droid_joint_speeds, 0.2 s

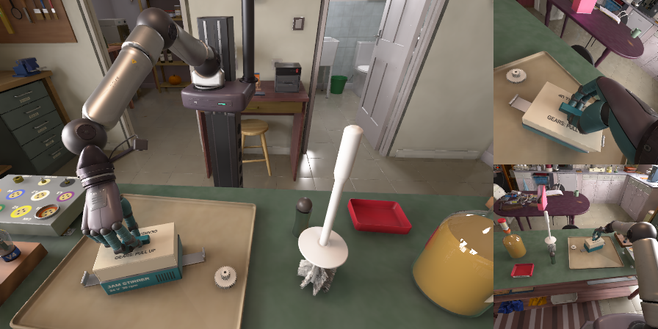R joints 0 67 -6 51 -131 -41 126, 769 80 121, -9 19 -98, 90 43 0, 10, tips 15 35 124, 24 60 125, 6 60 125, -10 40 63, -21 39 57. Torso joints 766. Base. Camera 1028 398 536, -80 -19 -57, -22 97 -2

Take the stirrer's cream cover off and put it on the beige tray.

[0.00, -0.02, -0.02, 0.00, 0.00, -0.03, 0.02, 1.00, 0.000, 0.000, 0.000, 0.000, 0.000, 0.000, 0.000, 0.000, 0.000, 0.000, 0.001, -0.013, 0.002, 0.001, -0.005, 0.000, 0.000, 0.000, 0.00]
